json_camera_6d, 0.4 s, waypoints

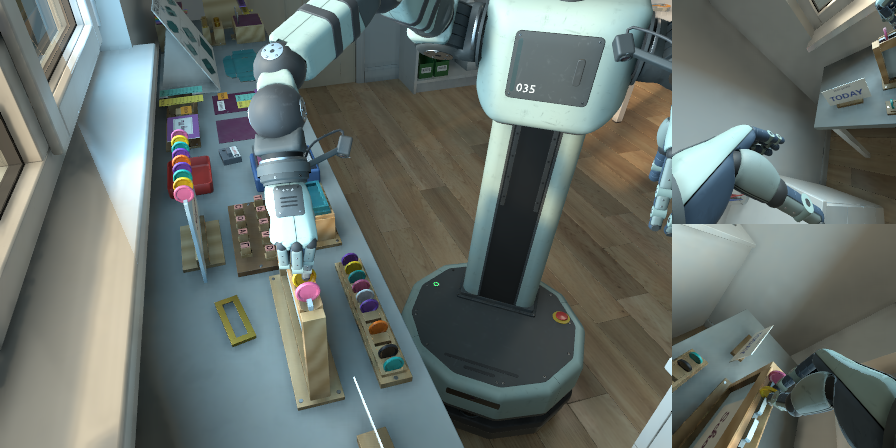R -40 60 652, 2 80 60, 15 59 -79, 0, tips 12 31 105, 14 43 105, 5 38 53, -9 36 47. L 349 -29 546, 3 79 62, 39 -58 72, 81, tips 13 10 103, 18 -89 104, 3 -89 105, -11 -90 102. Base. Camera 1395, -3 -79 -62
{"right": {"position": [-0.040, 0.060, 0.652], "rotation": [0.988, -0.109, 0.111, 0.155, 0.590, -0.792], "gripper": 0.000, "thumb": [0.012, 0.031, 0.105], "index": [0.014, 0.043, 0.105], "middle": [0.005, 0.038, 0.053], "ring": [-0.009, 0.036, 0.047]}, "left": {"position": [0.349, -0.029, 0.546], "rotation": [-0.919, -0.223, 0.325, 0.393, -0.575, 0.717], "gripper": 0.081, "thumb": [0.013, 0.010, 0.103], "index": [0.018, -0.089, 0.104], "middle": [0.003, -0.089, 0.105], "ring": [-0.011, -0.090, 0.102]}, "base": [0.000, 0.000, 0.000]}

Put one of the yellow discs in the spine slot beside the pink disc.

{"right": {"position": [-0.040, 0.067, 0.660], "rotation": [0.988, -0.115, 0.108, 0.155, 0.597, -0.787], "gripper": 0.000, "thumb": [0.016, 0.047, 0.100], "index": [0.016, 0.035, 0.102], "middle": [0.005, 0.038, 0.053], "ring": [-0.009, 0.036, 0.047]}, "left": {"position": [0.348, -0.029, 0.546], "rotation": [-0.919, -0.223, 0.325, 0.393, -0.575, 0.717], "gripper": 0.081, "thumb": [0.013, 0.010, 0.103], "index": [0.018, -0.089, 0.104], "middle": [0.003, -0.089, 0.105], "ring": [-0.011, -0.090, 0.102]}, "base": [0.000, 0.000, 0.000]}
